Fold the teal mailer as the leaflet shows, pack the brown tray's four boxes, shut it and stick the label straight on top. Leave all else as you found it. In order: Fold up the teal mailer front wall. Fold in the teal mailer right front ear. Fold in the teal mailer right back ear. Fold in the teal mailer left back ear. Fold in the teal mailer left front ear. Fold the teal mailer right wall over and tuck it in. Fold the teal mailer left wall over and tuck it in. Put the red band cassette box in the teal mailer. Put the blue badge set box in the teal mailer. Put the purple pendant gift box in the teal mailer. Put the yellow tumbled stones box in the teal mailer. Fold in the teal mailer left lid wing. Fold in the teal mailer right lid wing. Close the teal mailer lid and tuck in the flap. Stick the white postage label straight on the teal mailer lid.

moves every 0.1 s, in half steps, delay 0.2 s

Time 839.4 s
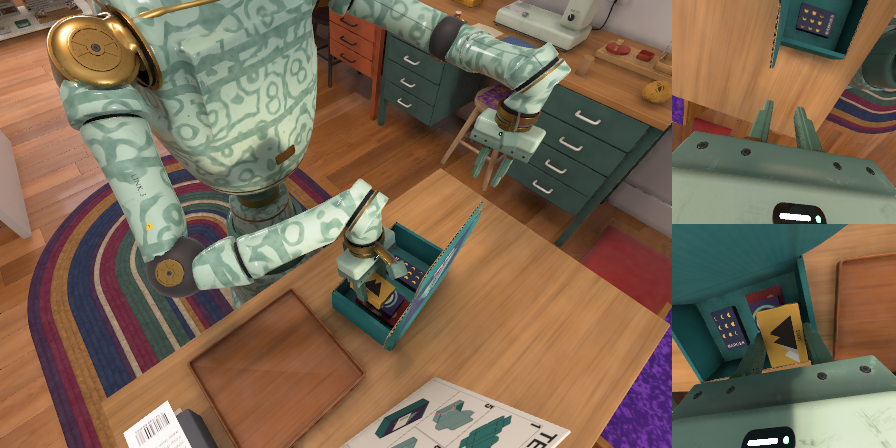C552 R522660339515598487434500425049e446618324 L575629382493599492422500563030e561595453

R591498582499492497500
R557498554501496498500
hold
R500502500
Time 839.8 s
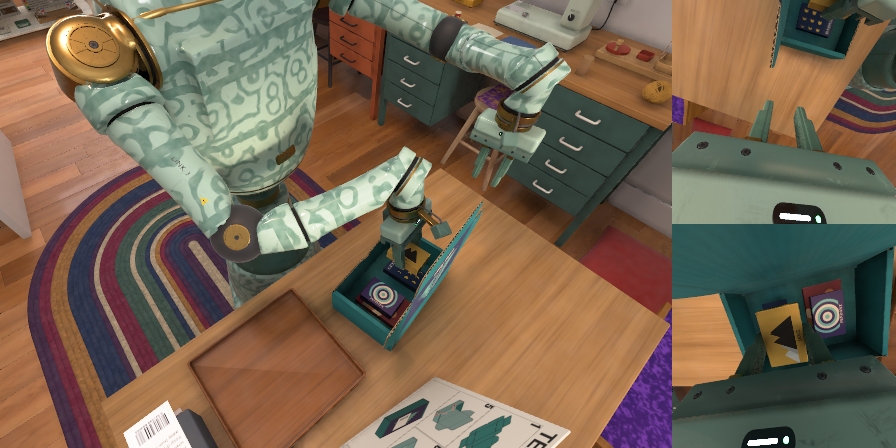C552 R539659355515598486437499422049e463615337 L575629382493599492422500563030e561595453

hold
R500510500
R503540499
R503570499
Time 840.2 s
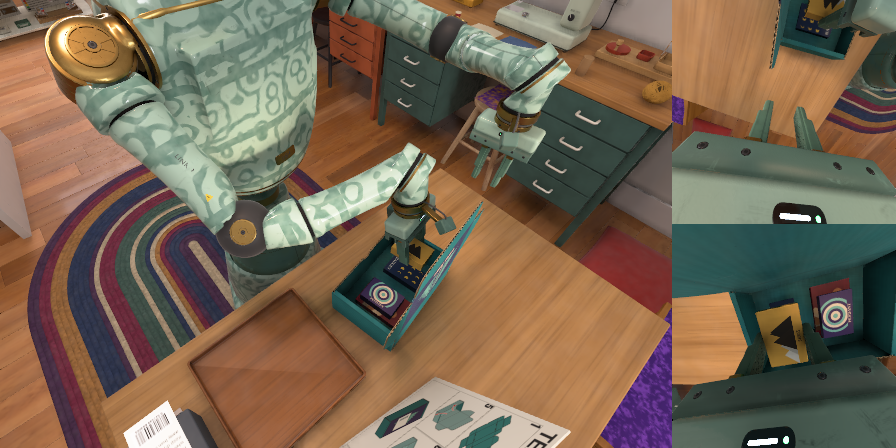C552 R539660355516598487437500422049e463615337 L575629382493599492422500563030e561595453

R503576499
R502564501
R499548502
R500536500
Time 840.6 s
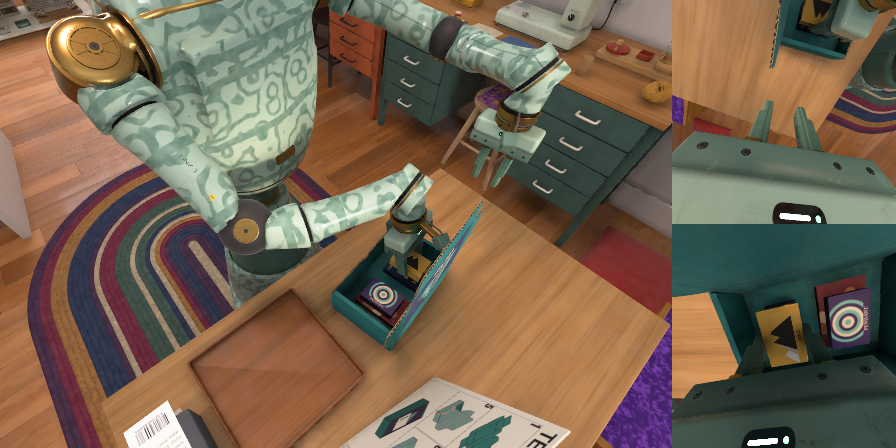C552 R540674355515598487437500422049e462618341 L575629382493599492422500563030e561595453

R500520500
hold
hold
hold
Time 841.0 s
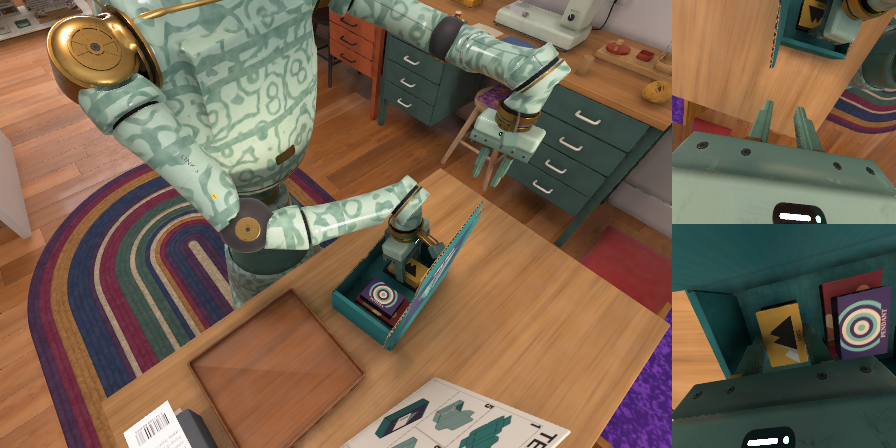C552 R540678355516598487437500422049e462619342 L575628382493599492422500563030e561595453

R500502500500500500515
hold
hold
hold
hold
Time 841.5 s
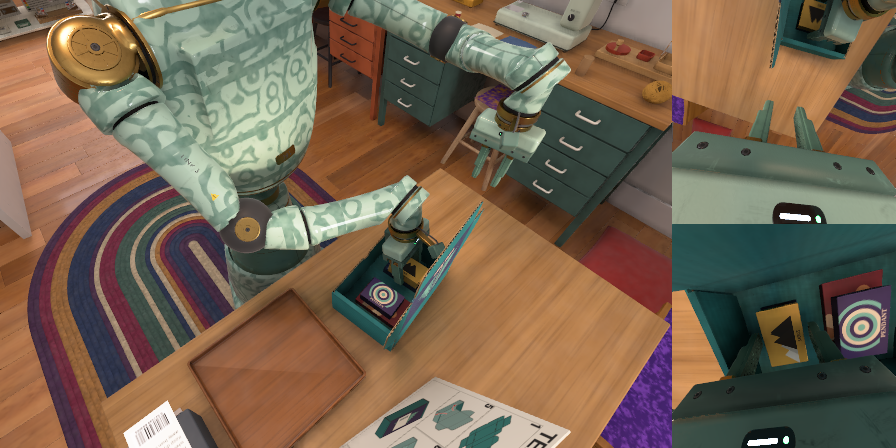C552 R540678355516598487437500422064e462619342 L575629382493599492422500563030e561595453

hold
R500450500 L491500469e492494465
R498400499 L484496436e485490432
R493382491500496500500 L478494419
R486396482499488502500 L478496423502500501500
R468416460499470504500 L488498453
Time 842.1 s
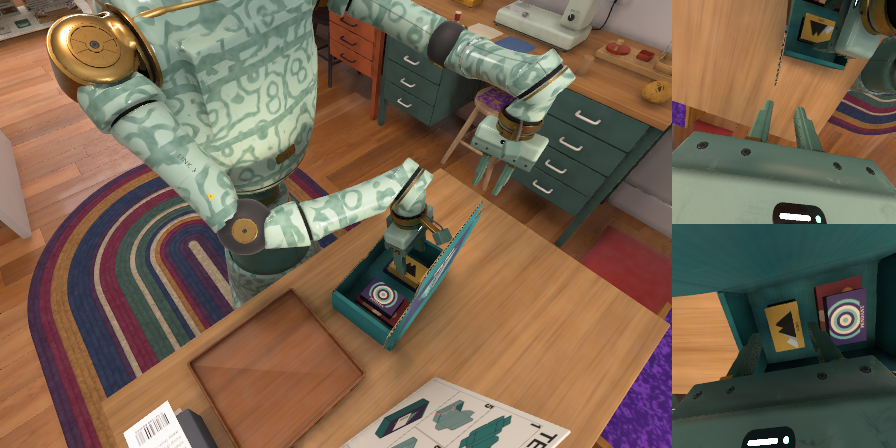C552 R539662354517598487438500422064e462616338 L573628371492599492422499563030e558594443

R450436440500454504500
R439448425502444505500 L498502499
R434452421502440507500
R433454419500438506500
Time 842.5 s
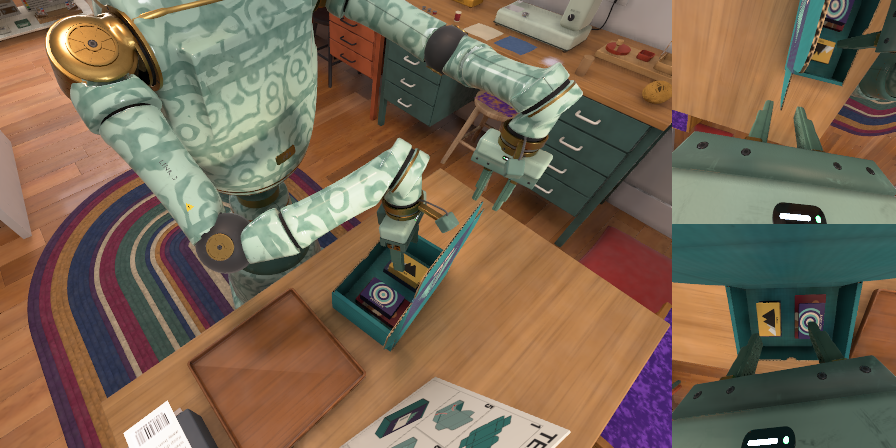C552 R531646343517598493463500407064e455612325 L571627365492599493422498563030e556592436

R434452419500440506500
R438454421500440506500
R446458424500440506500
R469466430500438504500e481472478 L500502500
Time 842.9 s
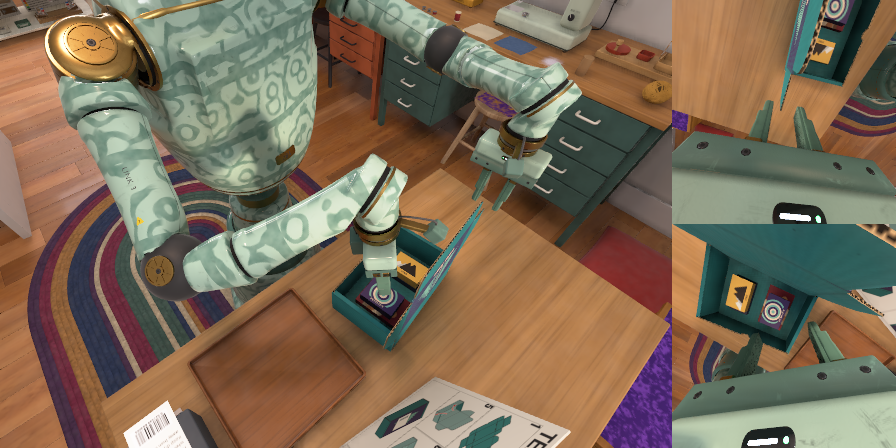C552 R517636326515599500506499400064e442606312 L571627365492599493422498563030e556592436

R493476435500438504500e507478492
R516484442499440504500e530480501
R530488445497440501500e545478506
R535490447497440501500e554476514
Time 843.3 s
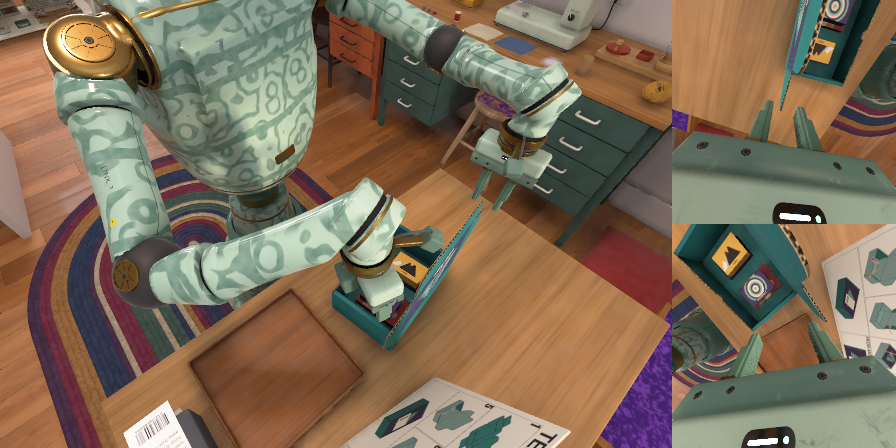C552 R515630313510599507549501413064e442602310 L571627365492599493422498563030e556592436

R536492452497444501500
R522496470497466501500
R509500488498488499500
hold
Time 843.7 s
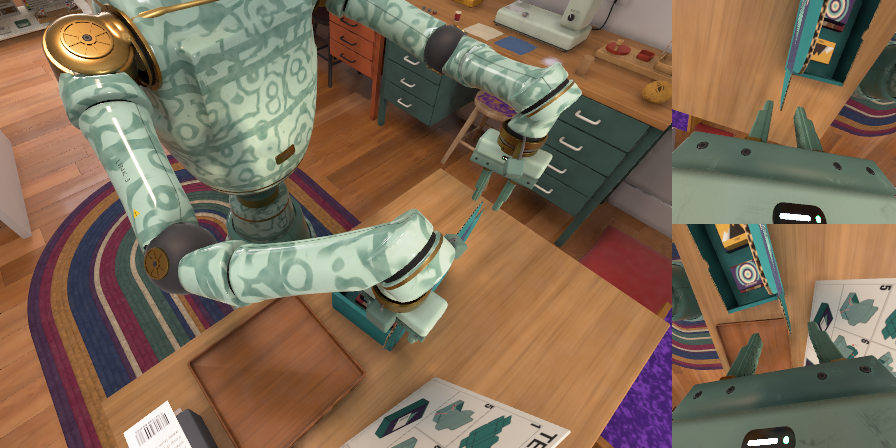C552 R522628303505599510577502437064e452598314 L571627365492599493422498563030e556592436

hold
R502530501498500499471 L500530500500500500505
R504558501 L502558501
R504570501 L499570502
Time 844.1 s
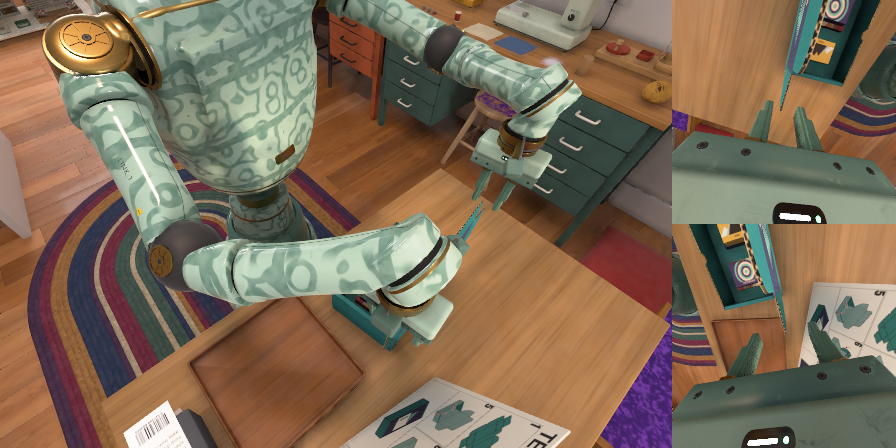C552 R522630303506599509578501437051e452599314 L571629365492599493422498563035e555593436

R501560498 L499560502
R498538499 L497536501
hold
L500502500
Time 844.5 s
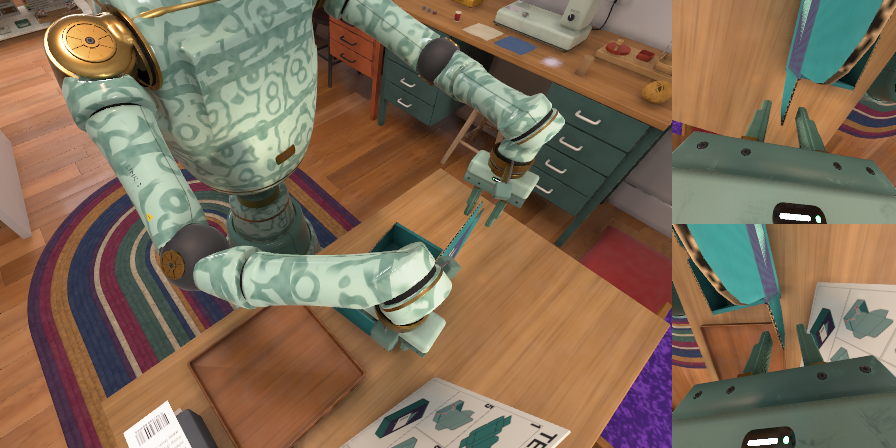C552 R522642303506599509578501437035e451605318 L571641365492599493422498563035e553599437

hold
R499502502500500500465 L500502500498500499465
R501502503
R500502504 L498502499500500500500
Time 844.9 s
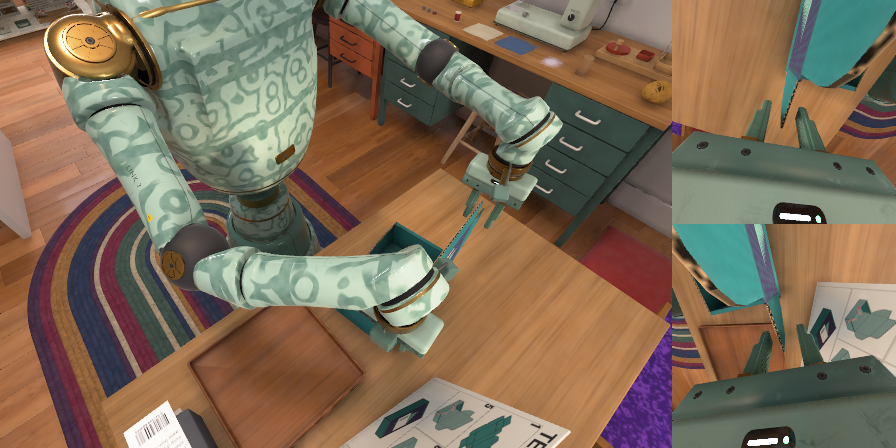C552 R522642303506599509578501437019e451606318 L571641365492599492422499563025e553599437

hold
hold
hold
R496502511500526500500 L490502505500476500500
R488502519500550500500e479512494 L481502510501450498500
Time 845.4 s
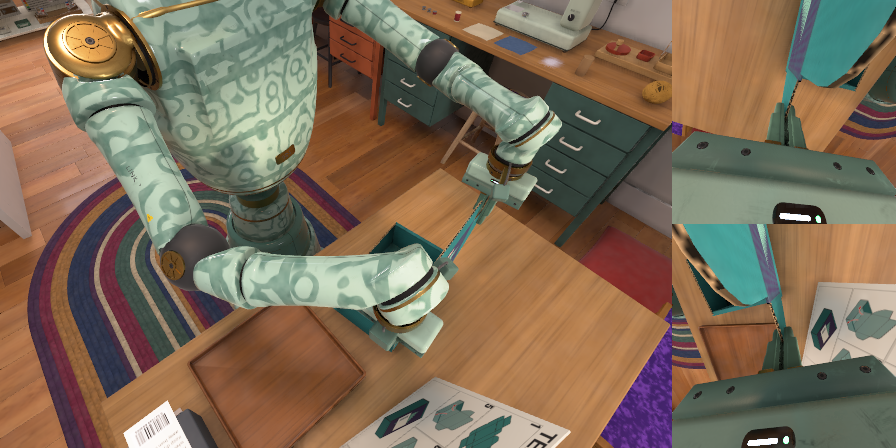C552 R522642303506599509578501437002e451606318 L571641365492599492422499563002e553599437

R484502524500560500500 L474502512501438498500
R486502527502562501500 L470502510502438501500
R489502528501562503500 L470502506502438501500
R493502529501562503500 L471502504502438501500e504498506
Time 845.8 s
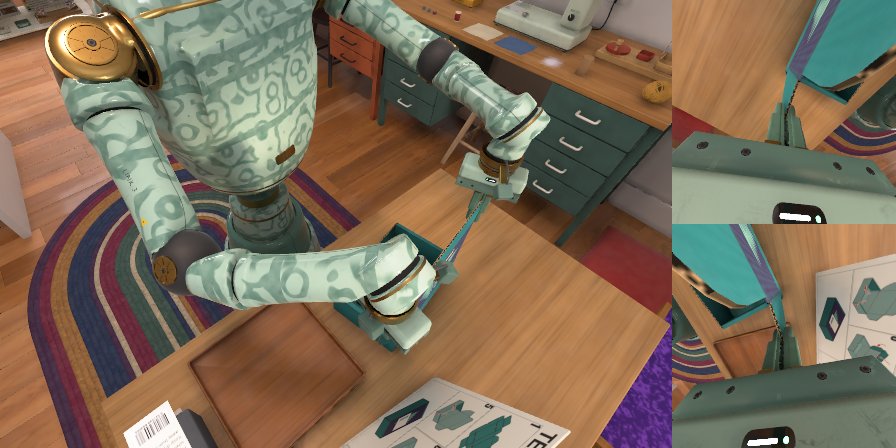C552 R519642307509599506553500415002e445609316 L568641367496599490406500533002e555601443

R495502530501562503500 L470502499500438500500e502498501
R497502531502560501500 L469502497500440500500
R501504530502560501500e501496498 L470502495500440500500
R502504533501560498500e503498499 L469502492498440499500
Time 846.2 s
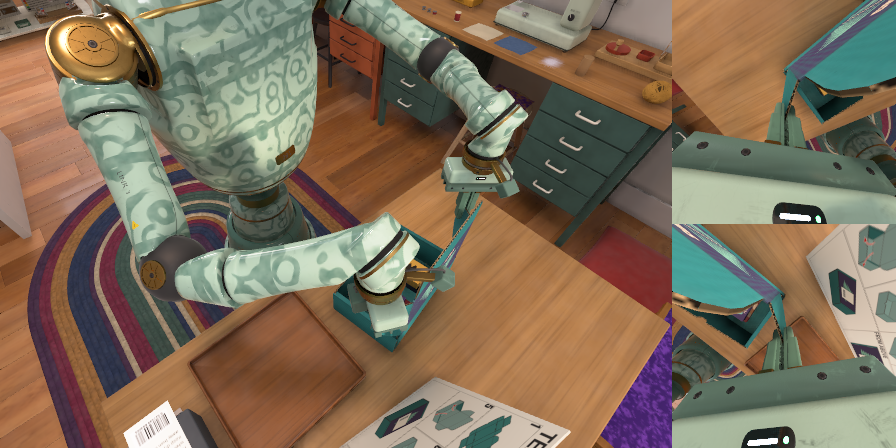C552 R518642312510599501510500400002e442609315 L563641368501600490401500488002e555601444

R502506533500560496500e500498500 L468504490495440496500
R502506533498560493500 L468504490493440495500
R504508534498560493500 L468506488491440495500
R505510532497556490500 L470508489490444494500
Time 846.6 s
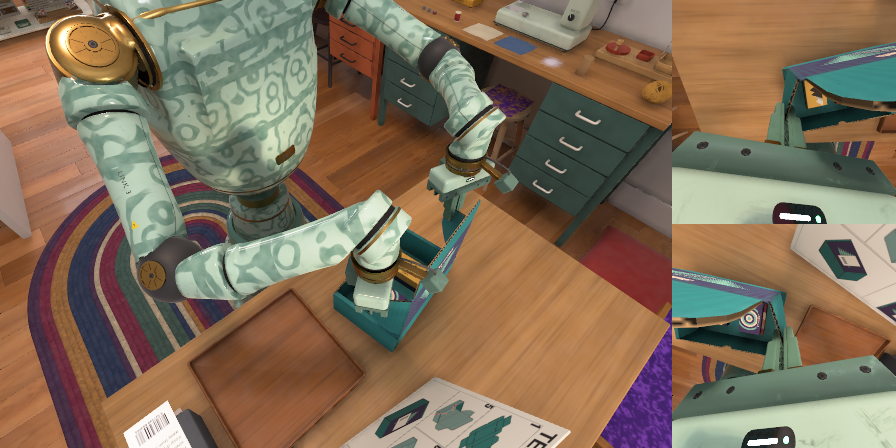C552 R518642318512599494466498406002e442610316 L557641366508599490416501446002e555601443

R498518533493546480500e484524509 L468516494480454486500
R489528534484534468500 L464526505471468474500
R478540535475518460500 L462536515464484465500
R473548530468506456500 L464544521462496460500
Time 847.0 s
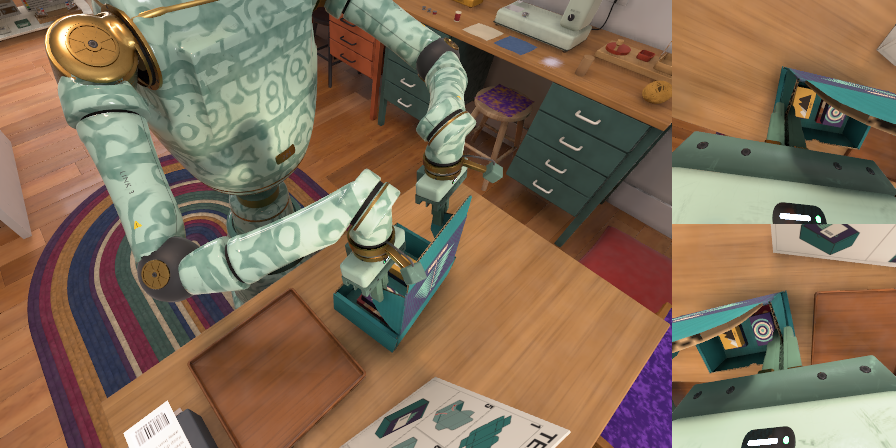C552 R518644323520596482433500426002e437615318 L551644365522596484442499418002e554604445

R473556526464500454500 L468552522461500455500
R474558522463498456500e414530517 L471554519461502455500
R480560518463498456500e429520518 L475556516461502455500
R485558516465500457500e445518520 L479554511463502458500
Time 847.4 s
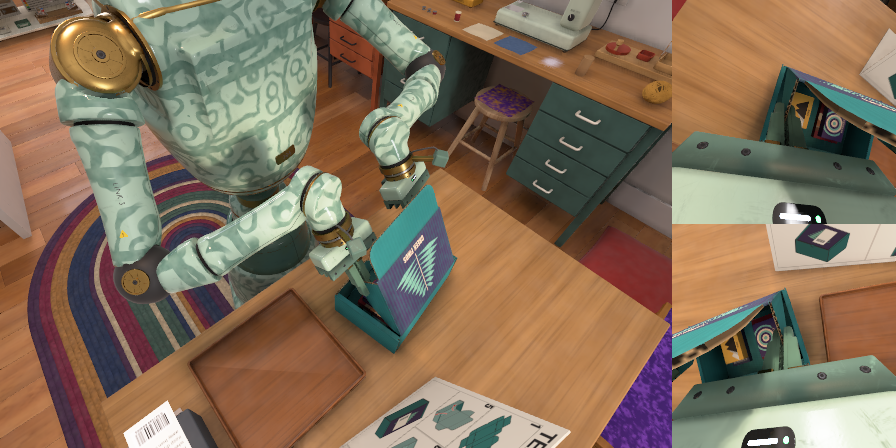C552 R512653329548577459430506429002e419625322 L545653369551577462445495416003e548616456

R491540514478498472500 L482536508476502474500
R495520509
hold
R500506504499500502500
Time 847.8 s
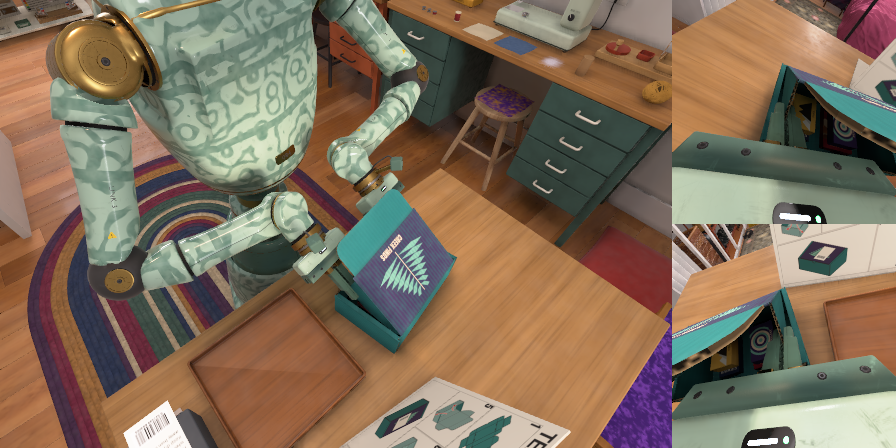C552 R510662331566553446433509427002e411627325 L542661372568553449444492417002e544622459

hold
hold
R501506503 L495492507503506497518
L494478517507508494500
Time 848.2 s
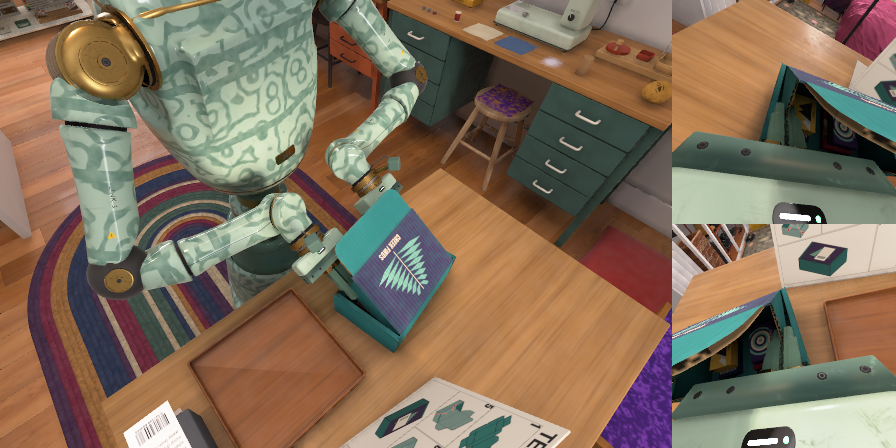C552 R509662331565553446432509427002e411628325 L542661372568553449444492417002e544622459

L478462535509508493500
L467454547508508497500
L492464561509506510500e523478552
L529480565507504526500e550444571
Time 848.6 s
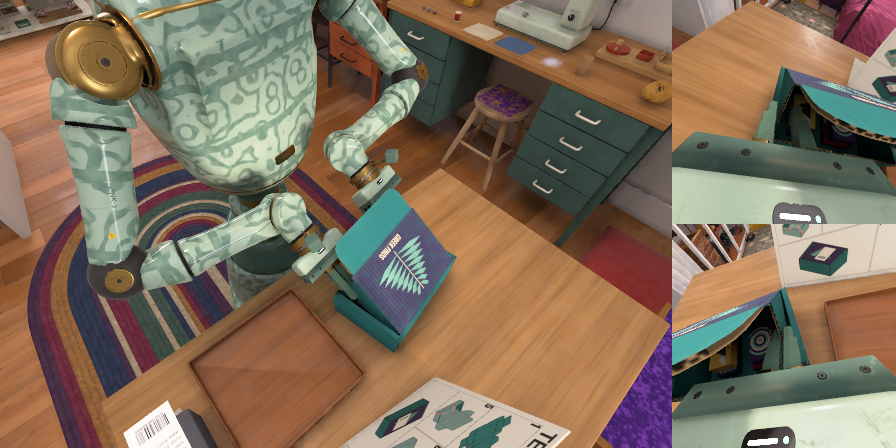C552 R510662331566553446433508427002e411628325 L538655377567553448440498420020e544622464

L533494547501506543500
L517498524492508555500
L503496508487508561500
L499496504485508563500
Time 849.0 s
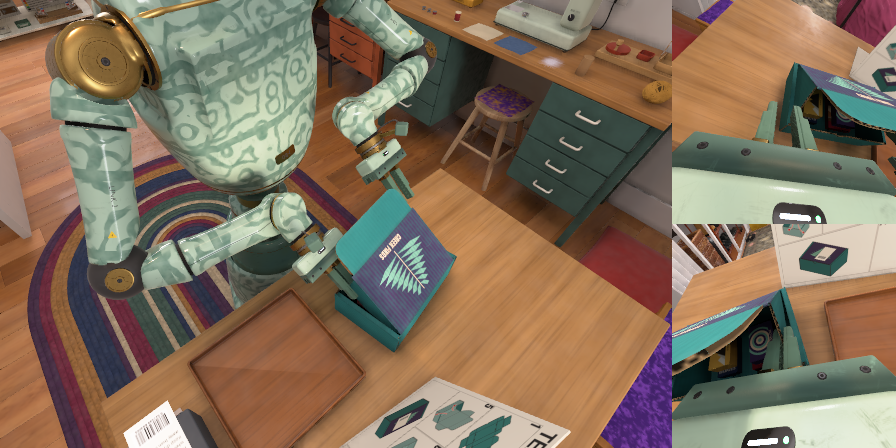C552 R510662331566552446433508427002e411628325 L541651387551567446438485423020e553610479

L497494501485508563500
L497492501485508563500
L496490500483508562500
L496490499483508560500
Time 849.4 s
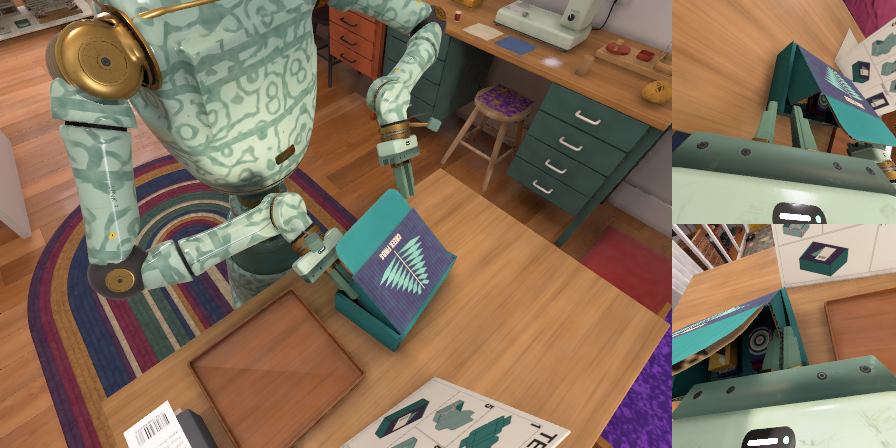C552 R510662331566552446433508427002e411628325 L541649388515575436448451430020e557598492

L496488499483506556500
L499488497485504550500
L501490498487504546500
L501492498487504544500e495506509
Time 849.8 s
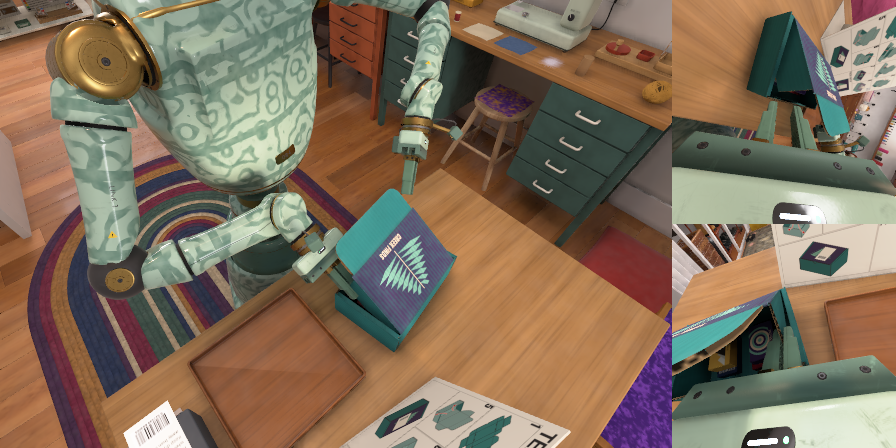C552 R510662331566552446433508427002e411628325 L539646388482566427470426440020e558591497

L501490498488504543500e480536514
L496488499486506548500e474550512
L496484499484506554500e473554503
L497482497482506559500e470564495
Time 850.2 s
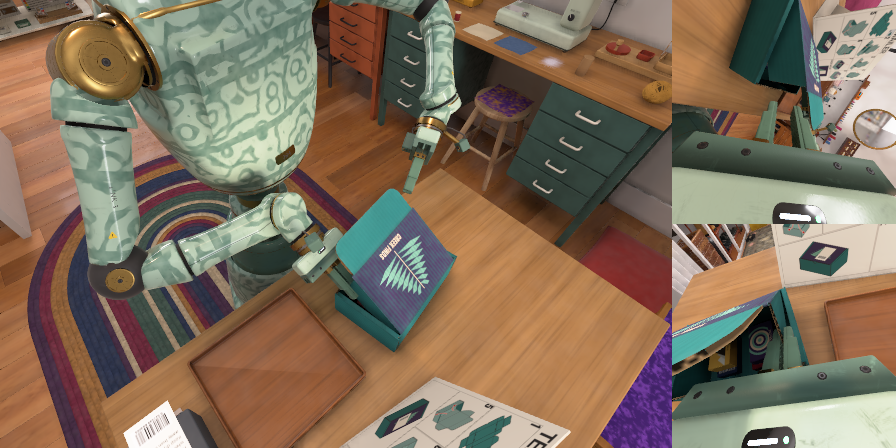C552 R510662331566552446433508427002e411627325 L539644388461550422494415448020e554597499

L499480497483508562500e463572486
L492482488484508558500e461574474
L478484472484506552500e459572461
L475490471488504536500e466558466
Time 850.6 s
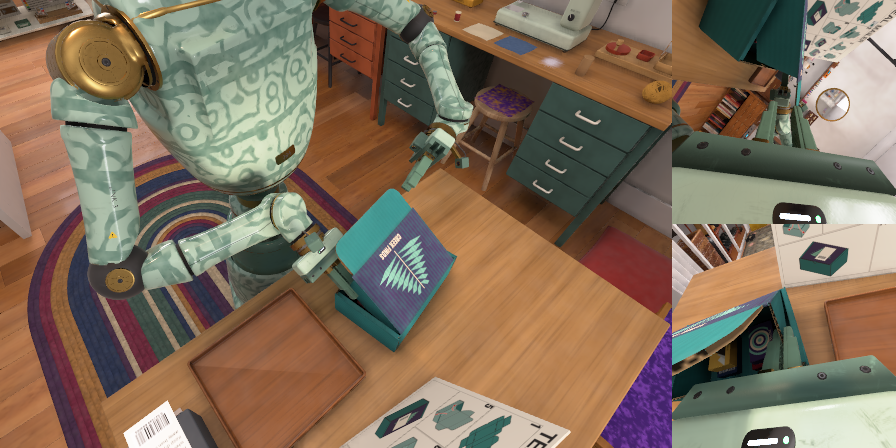C552 R510662331566552446433508427002e411628325 L539639387443518420529413459020e547612495

L485496484495502518500
hold
hold
L500504500
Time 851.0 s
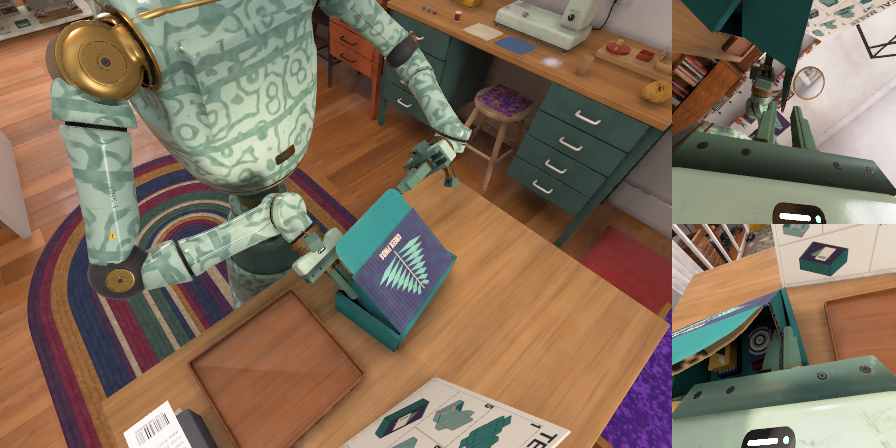C552 R510662331566552446433508427002e411628325 L536637383439500421546419464020e542619491

L493504491500500500506
L480504473500502500500e490516481
L471502463e483526472
L469502463e480526473
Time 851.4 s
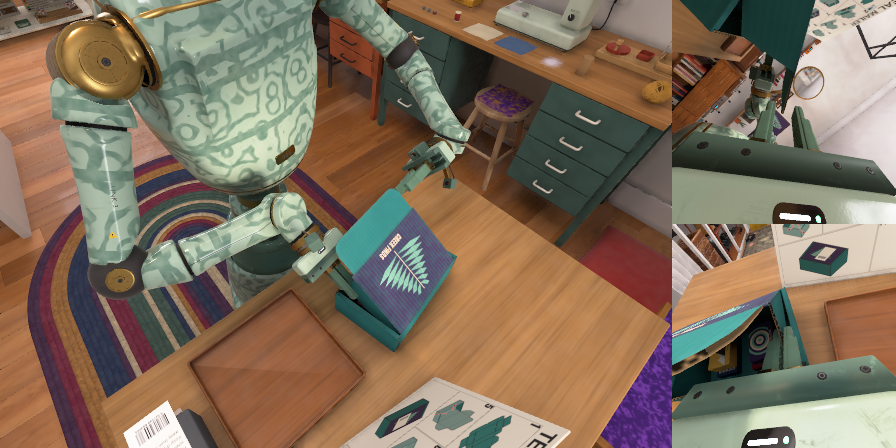C552 R510662331566552446433508427002e411628325 L534637380438500421546419464026e541621488

L478502472e486518482
L490502486
hold
L500502500
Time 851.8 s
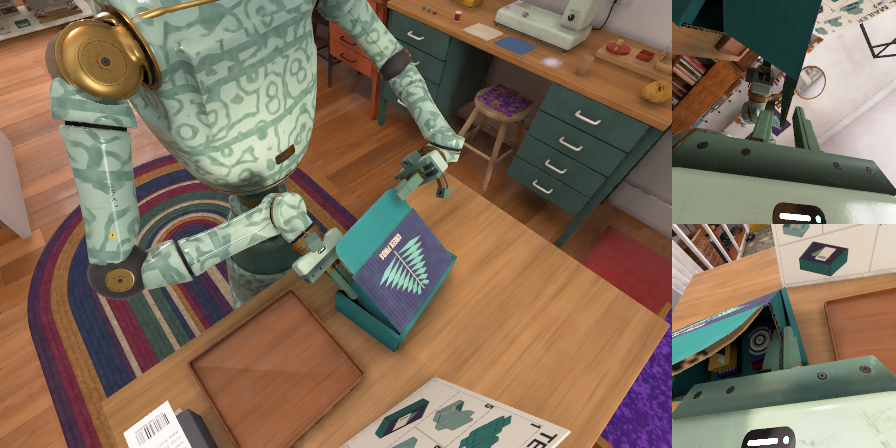C552 R510662331566552446433508427002e411628325 L529637374438500422545419464026e538626484

hold
R495498502499498502518 L500504500498500499474
R488486504495492507500
R475470510493490508500 L500502500500500500500
R464462522493492506500
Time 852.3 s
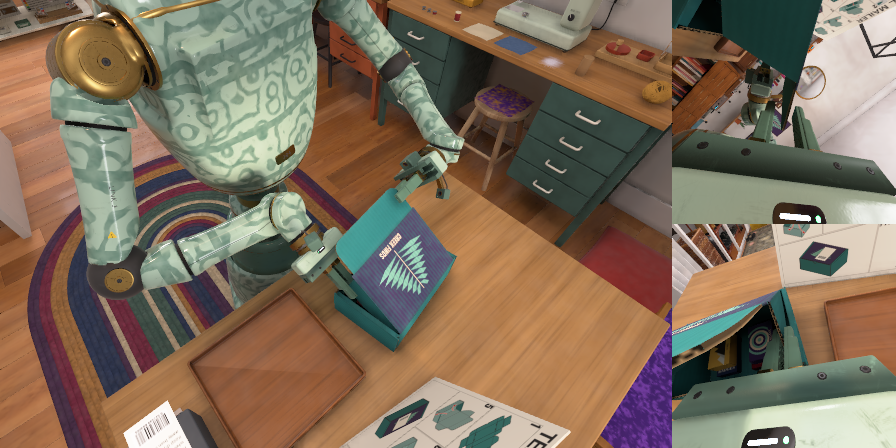C552 R508660332566553446434506425020e411627324 L530637374438500422545418464002e538626484

R457464522496496505500
R465476508499498504500
R469486482503498508500e476472474
R464492454510498512500e466450455
